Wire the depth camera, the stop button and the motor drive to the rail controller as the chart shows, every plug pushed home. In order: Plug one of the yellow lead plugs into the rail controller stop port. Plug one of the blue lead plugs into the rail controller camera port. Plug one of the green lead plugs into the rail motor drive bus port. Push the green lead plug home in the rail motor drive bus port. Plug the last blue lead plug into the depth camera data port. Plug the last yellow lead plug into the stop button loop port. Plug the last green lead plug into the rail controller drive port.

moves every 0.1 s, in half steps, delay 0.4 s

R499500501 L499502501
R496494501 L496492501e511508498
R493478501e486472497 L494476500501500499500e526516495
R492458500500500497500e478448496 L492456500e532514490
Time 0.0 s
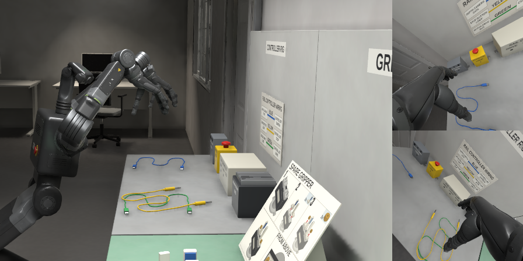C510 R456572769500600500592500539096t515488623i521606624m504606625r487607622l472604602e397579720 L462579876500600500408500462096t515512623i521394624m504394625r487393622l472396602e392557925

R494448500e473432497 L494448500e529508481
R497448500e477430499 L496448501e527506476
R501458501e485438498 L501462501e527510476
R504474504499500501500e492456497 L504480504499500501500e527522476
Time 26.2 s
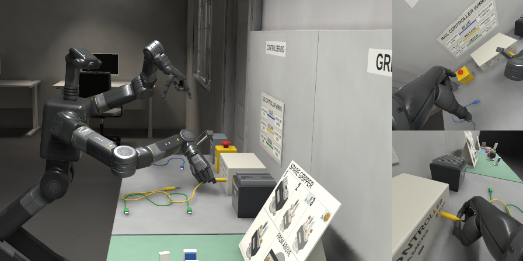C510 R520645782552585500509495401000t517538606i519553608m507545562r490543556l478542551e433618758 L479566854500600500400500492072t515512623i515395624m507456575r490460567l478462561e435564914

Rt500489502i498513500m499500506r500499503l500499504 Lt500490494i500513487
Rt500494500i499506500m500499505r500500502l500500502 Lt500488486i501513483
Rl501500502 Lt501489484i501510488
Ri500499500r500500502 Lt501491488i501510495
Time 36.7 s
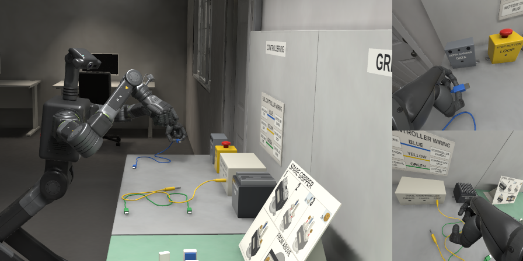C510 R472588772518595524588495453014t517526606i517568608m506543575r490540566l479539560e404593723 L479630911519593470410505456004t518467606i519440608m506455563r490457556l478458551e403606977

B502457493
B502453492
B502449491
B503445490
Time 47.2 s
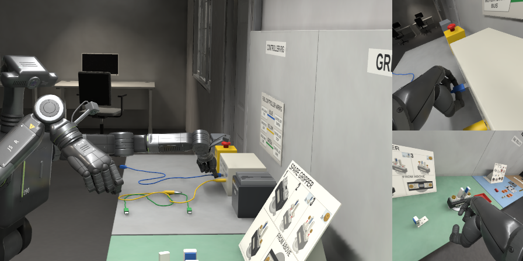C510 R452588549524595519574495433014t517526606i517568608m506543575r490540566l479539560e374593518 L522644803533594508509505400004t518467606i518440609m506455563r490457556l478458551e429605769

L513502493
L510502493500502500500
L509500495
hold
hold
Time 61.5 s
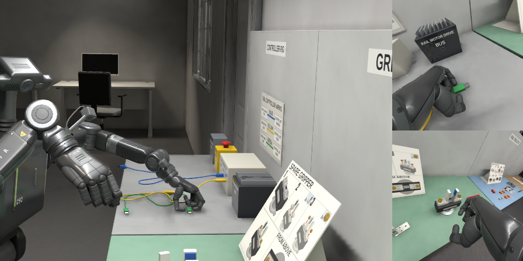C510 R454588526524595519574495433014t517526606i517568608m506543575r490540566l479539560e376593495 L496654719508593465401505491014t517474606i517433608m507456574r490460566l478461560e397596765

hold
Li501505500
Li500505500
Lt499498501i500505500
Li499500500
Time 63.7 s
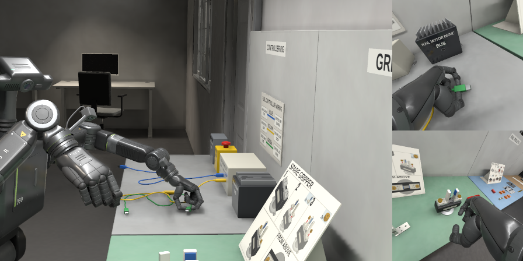C510 R455588526523595519574495433014t517526606i517568608m506543575r490540566l479539560e376593495 L496652719508593465401505491004t517467606i525442608m507455564r490459557l478459552e397596765

L510476502500462500500
L511484500500458500500
L510488499500456500500
L511490498500456500500
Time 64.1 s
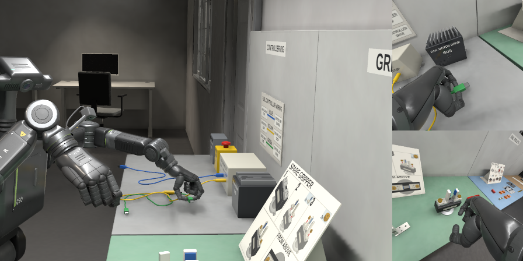C510 R455588526524595519574495433014t517526606i517568608m506543575r490540566l479539560e376593495 L497643719512593466403505478004t518467607i518441608m507455563r490458556l478458551e397595765

L513492499501456501500
L513496499501458501500t501492496i502510495
L513496499501458501500t501493497i502508496e546516482
L510498499500458500500t500494497
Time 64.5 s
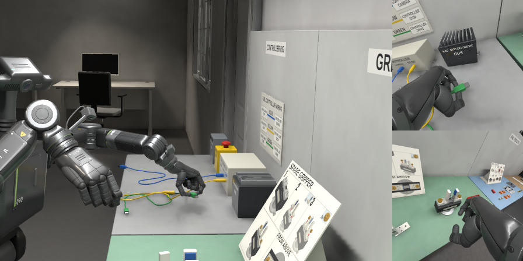C510 R455588526524595519574495433014t517526606i517568608m506543575r490540566l479539560e376593495 L500640719521593471413505451004t518467607i518441608m507455563r490457555l478458551e400597764

L510496499501456499500t500493496i501509495
L510498499501456501500t501494497i501507496
L513498499501456501500t501493496i501508496
L513498499501456501500t501492496i502509495
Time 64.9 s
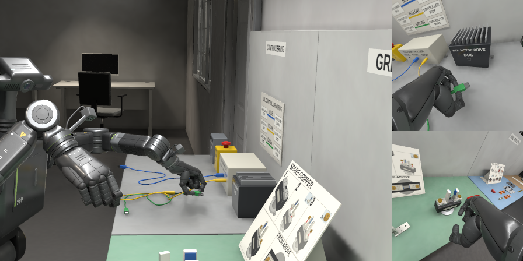C510 R455588526523595519574495433014t517526606i517568608m506543575r490540566l479539560e376593495 L503638720528594478430505429004t518467607i519441609m507455563r490457555l478458551e408600761

L513498499501456501500t500493496
L511500498501456501500t501492496
L511502498500458500500t501490495i502511494
L513504499500458500500t501494497i501507496
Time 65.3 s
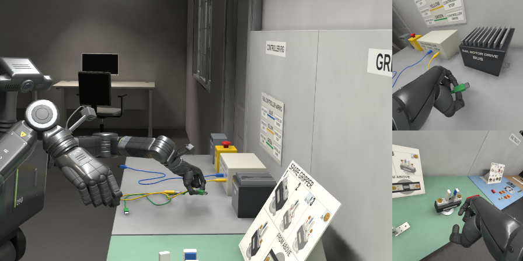C510 R455588526524595519574495433014t517526606i517568608m506543575r490540566l479539560e376593495 L505638720533594488454505412004t518467607i518441608m507455563r490457555l478458551e418604755

L514508501500458500500
L516510499501458501500
L520516501501464501500
L525520501501472501500
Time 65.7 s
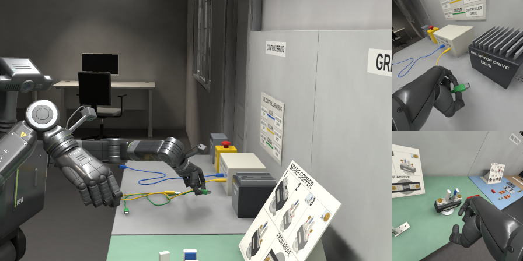C510 R455588525523595519574495433014t517526606i517568608m506543575r490540566l479539560e376593495 L508638720535594497480504402004t518467606i519441609m507455563r490457555l478458551e428608748

L531524504500480500500e528502466
L532524503
L527518503501496499500
L517514501t501493496i502509495
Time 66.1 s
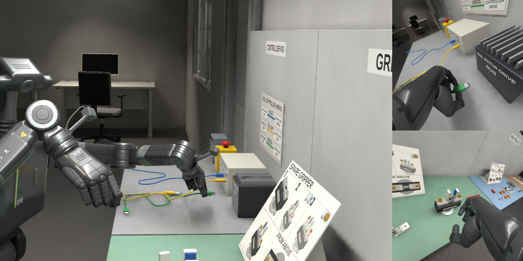C510 R455588525523595519574495433014t517526606i517568608m506543575r490540566l479539560e376593495 L512640721533594506505505400004t518467606i518441608m507455563r490457555l478458551e436611740

L508506500t501494497i501507496
hold
hold
hold
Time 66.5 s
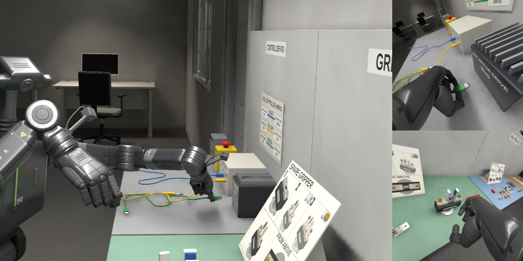C510 R455588525523595519574495433014t517526606i517568608m506543575r490540566l479539560e376593495 L517644721533594508510505401004t518467606i519441608m507455563r490457555l478458551e440611736

L499502501
hold
hold
hold
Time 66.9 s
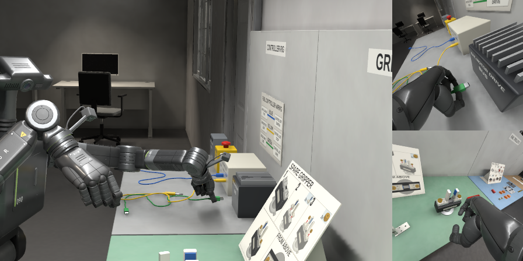C510 R455588525523595519574495433014t517526606i517568608m506543575r490540566l479539560e376593495 L518644721533594508509505401004t518467606i518441608m507455563r490457555l478458551e440611735

hold
hold
L497500503
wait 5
L507500502
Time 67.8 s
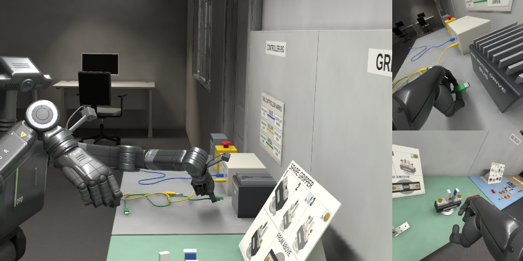C510 R455588525523595519574495433014t517526606i517568608m506543575r490540566l479539560e376593495 L518644721533594508509505401004t519467606i518441608m507455563r490457555l478458551e440611736

L515500502
L528500504500502500500
L534500504500504500500
L535500503
L530498503
L524500502
L518500505
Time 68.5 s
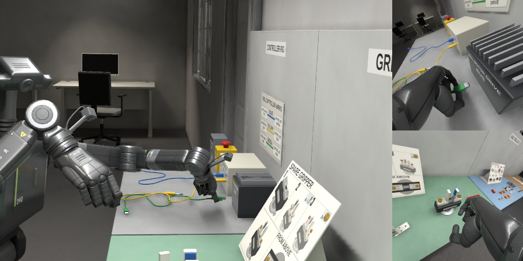C510 R455588525523595519574495433014t517526606i517568608m506543575r490540566l479539560e376593495 L522644722533594508509505401004t518467606i518441608m507455563r490457555l478458551e442611733

L514502503
L510500502
hold
Lt500493496i502509496
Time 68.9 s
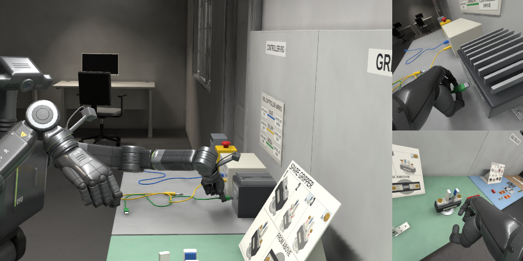C510 R455588525523595519574495433014t517526606i517568608m506543575r490540566l479539560e376593495 L527644722533594507508505400004t518467606i518441608m507455563r490457555l478458551e444610729

Lt500491495i502510495
Lt501490495i502512494
Lt501489494i502513493
L501502499t502483490i504518489
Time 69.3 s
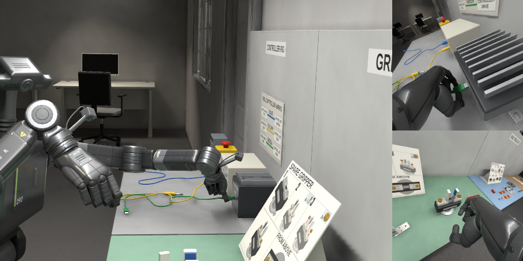C510 R455588525524595519574495433014t517526606i517568608m506543575r490540566l479539560e376593495 L529644723533594508508505400004t518467606i518441608m507455563r490457555l478458551e445610728

L504502499i504519488
L509502498t502482490
L511500498
L511500498
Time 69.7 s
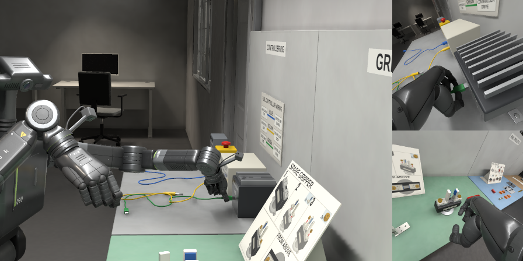C510 R455588525523595519574495433014t517526606i517568608m506543575r490540566l479539560e376593495 L529644723533594508508505400004t517467606i518440609m507455563r490457555l478458551e445610728

hold
hold
hold
L503502497t503486492i503515491
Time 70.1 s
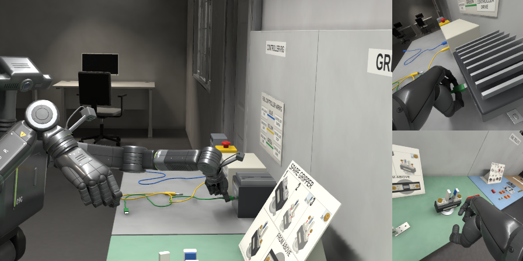C510 R455588525523595519574495433014t517526606i517568608m506543575r490540566l479539560e376593495 L530644723533594508508505400004t517467606i518440609m507455563r490457555l478458551e446610727

L500502500t501495498i501506498
Lt500501500i501500500
Lt500502500i500499500
L496502498499500496500t500503501i500498500
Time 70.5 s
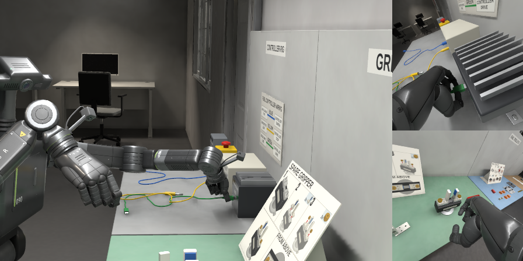C510 R454588526524595519574495433014t517526606i517568608m506543575r490540566l479539560e376593495 L530644723533594508508505400004t516467606i518440609m507455563r490457555l478458551e446610727

L489504497500500489500t500503501i499498500
L479504498501500480500t500505500i499494499m500500502r500501501l500501501
L473504497503498473500t501502499m500501506r500501502e471510540
L476504498502498476500i500496498r500501505l501502505
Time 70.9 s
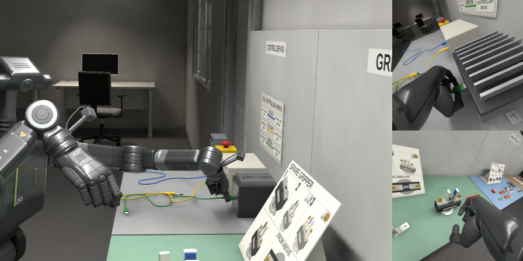C510 R455588525523595519574495433014t517526606i517568608m506543575r490540566l479539560e376593495 L531644723533594508508505400006t516468606i518439609m507455563r490457555l478458551e446610728

L480506496502500482500i500500499m500500506r500501504l501501504
L490504498499500490500m500500505r500502506
Lm500500505r500501505l500501504
L499500501r500501505l500501504
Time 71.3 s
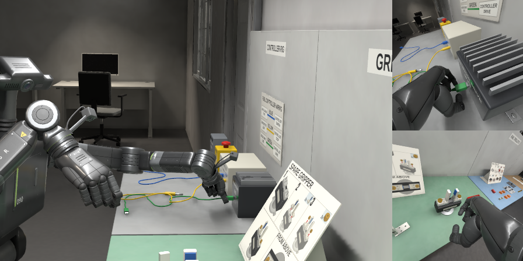C510 R455588525524595519574495433014t517526606i517568608m506543575r490540566l479539560e376593495 L528644722546588509509505401013t516472606i517433608m507456567r490458557l478459552e441612734

Lr500500502
Lr500500501
Lt501496500i501505500
L496502501
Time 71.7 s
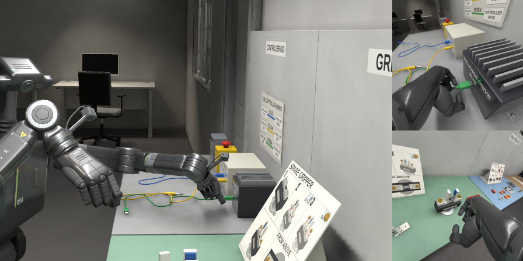C510 R455588525523595519574495433014t517526606i517568608m506543575r490540566l479539560e376593495 L526644722551585509510505401012t517472606i517434607m507456573r490460564l478461557e439613736

Lt500496500i500505500
Li500505500
hold
L501500499t500498500i500499500
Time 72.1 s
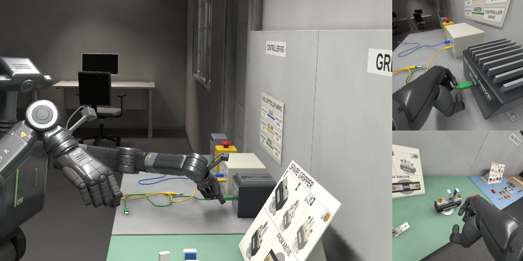C510 R455588525523595519574495433014t517526606i517568608m506543575r490540566l479539560e376593495 L526644722551585509510505401007t518469606i518437608m507456574r490460566l478461559e439613736

L504500499t500497500i500498500
L509500498
L511502500t500497500
L517500501t500497500
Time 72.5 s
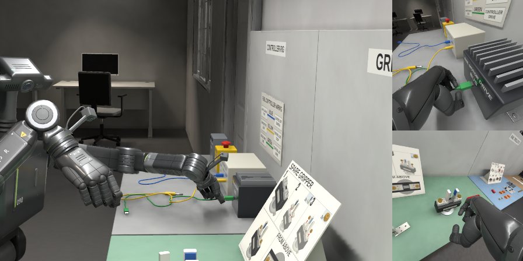C510 R455588525523595519574495433014t517526606i517568608m506543575r490540566l479539560e376593495 L526644722551585509510505401003t517467606i518440608m507456574r490460566l478461559e439613736

L523500498
L524500497i500500501
L526500495t500499500i500500501
L526500498i500500501
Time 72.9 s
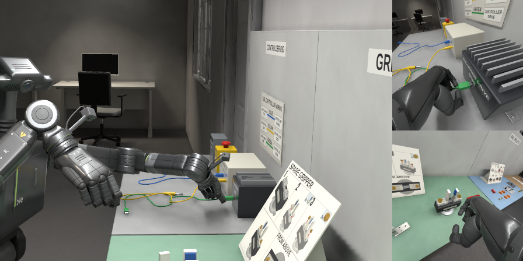C510 R454588525524595519574495433014t517526606i517568608m506543575r490540566l479539560e376593495 L527644722551586509510505401001t517463606i518438608m507456574r490460566l478461559e440613735

L518500499t500499500i500500501
L508500500i500499501
L500502500t500504500
L497502500t500501498i500503499m500500499
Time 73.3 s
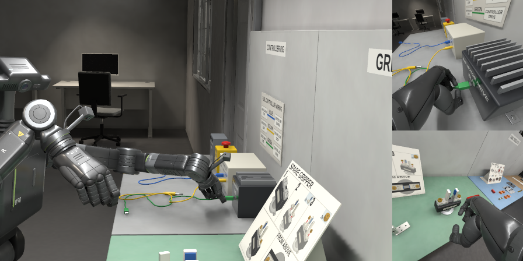C510 R454587526524595519574495433014t517526606i517568608m506543575r490540566l479539560e376593495 L527644722550586510511505401000t517462606i518436607m507456574r490460566l478461559e441613733

L497502500t501496497i501507498m500500497r500500497l501499498
Lt501490495i502511496
L504502499i502510496m500500497r500500497l501499497
L510502499m500500497r500500497
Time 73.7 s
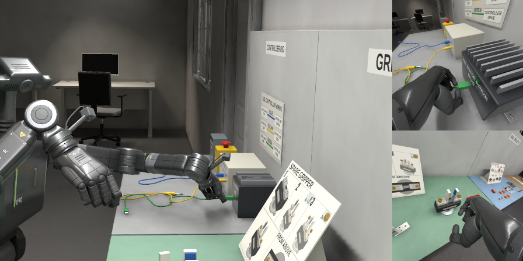C510 R455588525523595519574495433014t517526606i517568608m506543575r490540566l479539560e376593495 L527644722551585509510505401002t517463606i518435607m507456574r490460566l478461559e440613735

L516502499m500500497l500500498
L518502499t501492496m500500497r500500497l500500498
L514502501i502509496m500500497l500500498
L506502500m500500497r500499497l500499498
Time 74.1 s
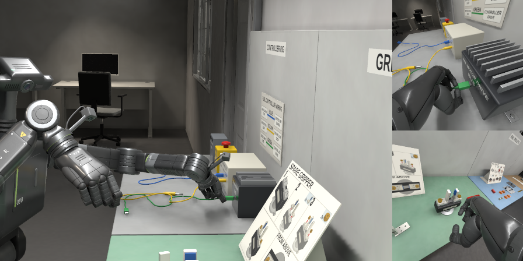C510 R454588525524595519574495433014t517526606i517568608m506543575r490540566l479539560e376593495 L527644722551586509510505401000t518460605i518438607m507456570r490460562l479460556e440613735

L501502501
Li502510496m500500497r500499498l500499498
hold
Lm500499498r499499498l500499498
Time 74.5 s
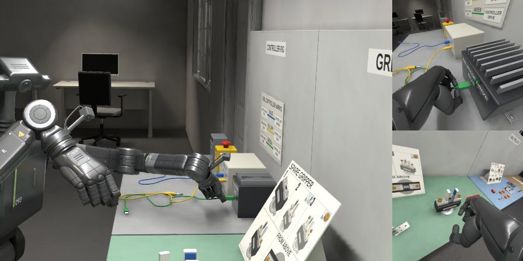C510 R454588525524595519574495433014t517526606i517568608m506543575r490540566l479539560e376593495 L527644722551585509510505401000t518460605i518438607m507456566r490460559l479460554e440613734

hold
Lt501491495i502510495r499499499
hold
Lr500499500
L503502500t501496497i501507497m500500502r500500502l500501501
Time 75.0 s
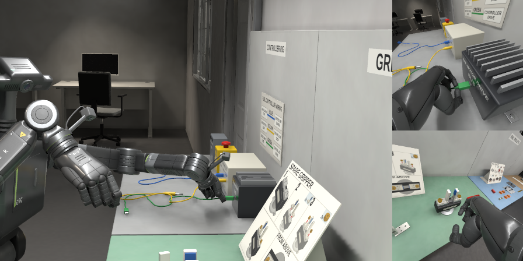C510 R454588525524595519574495433014t517526606i517568608m506543575r490540566l479539560e376593495 L527644722551585509510505401000t518460605i518439607m507455563r490458556l478458551e440613735

L500502500t500505500i500500499m500501506r500501506l501502505
Lt499511502i499496501m500503509r501503506l501503506
Lt499512502i499494501m499501508r500501507l501502506
L497502500i499494502m499500506l500501504
L493502501t500503500l500500502
L491502502r500500502l500500501
Li500501500
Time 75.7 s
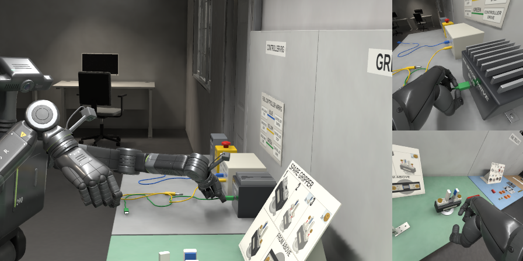C510 R455588525523595519574495433014t517526606i517568608m506543575r490540566l479539560e376593495 L527644722551585509510505401005t518467606i518437607m507458570r490460562l479461556e440613735

hold
hold
L496502501t500497500i500503499
L494500500t500495500i501506499
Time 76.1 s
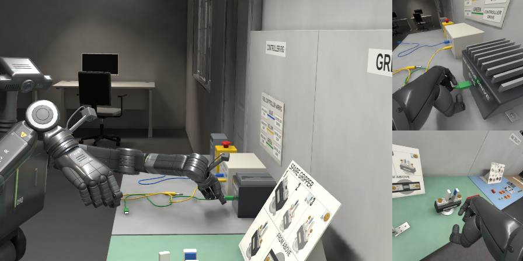C510 R455588525523595519574495433014t517526606i517568608m506543575r490540566l479539560e376593495 L527644722551585509510505401013t517472606i517432608m506457574r490460566l478461559e439613735

hold
L497500500i500505500
L500502500i500505500
L503502497t500499500i500499500
L507502496t500498500i500499500
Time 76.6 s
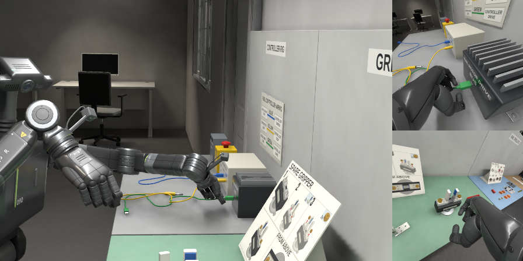C510 R455588525523595519574495433014t517526606i517568608m506543575r490540566l479539560e376593495 L526644722551585509510505401008t517469606i518437608m506457574r490460566l478461559e439614736

L511500498t500497500
L516500499t500496500
L520500498
L526500498e513490485
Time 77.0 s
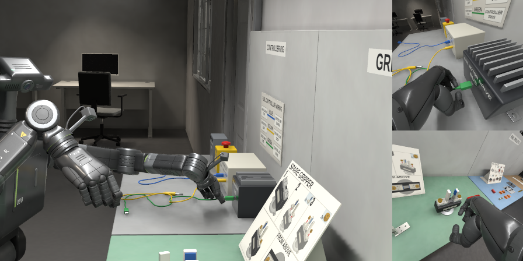C510 R455588525523595519574495433014t517526606i517568608m506543575r490540566l479539560e376593495 L526644722551585509510505401004t517467606i518439608m506457574r490460566l478461559e439614735

L528500498t500499500i500500501
Li500500501
L519502497t500499500i500500501
L509502498t500499500i500500501
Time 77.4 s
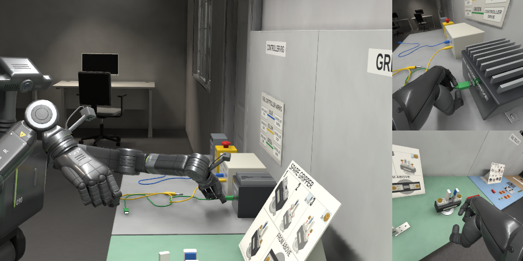C510 R454588526524595519574495433014t517526606i517568608m506543575r490540566l479539560e376593495 L527644722550586510511505401001t517463606i518437607m506457574r490460566l478461559e441613733

L497502500i500500501
L493504501t500499500i500500501
L490504501
hold
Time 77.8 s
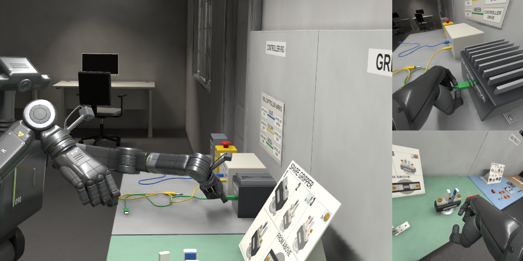C510 R454588525524595519574495433014t517526606i517568608m506543575r490540566l479539560e376593495 L528644722551586510511505401001t517462607i518436607m506457574r490460566l478461559e441613733

L497500500t500504500i500501500
L504500502t500501498i500504498m500500499r500500499
L511500500t501496496i501508496m500500497r500500497l501499498
L511502500t501491495i502511495
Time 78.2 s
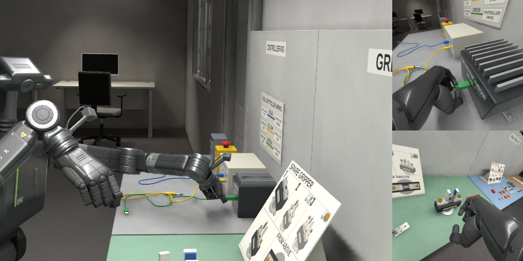C510 R455588525523595519574495433014t517526606i517568608m506543575r490540566l479539560e376593495 L528644721551585509510505401000t518461607i518435608m506457574r490460566l478461559e440613735

L511500498t501492496m500500497r500500497l501499497
L503500497m500500497r500500497
L496500498t501492496m500500497l500500498
Lm500500497r500500497l500500498
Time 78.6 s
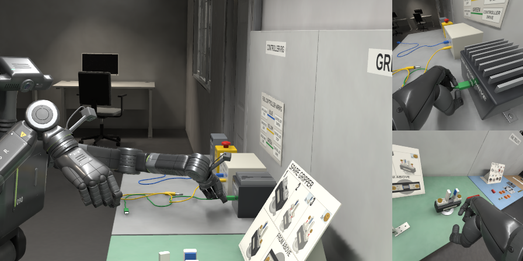C510 R455588525524595519574495433014t517526606i517568608m506543575r490540566l479539560e376593495 L528644722551586509510505401000t518461604i518438606m506457572r490460564l479461558e440613734

L496502501t501491495i502509496m500500497l500500498
Lt500494497i501506498m500500497r500499497l500499498
Lt500495497i501505498m501500497r500499497l500499498
Lt500497498i500504499l500499498
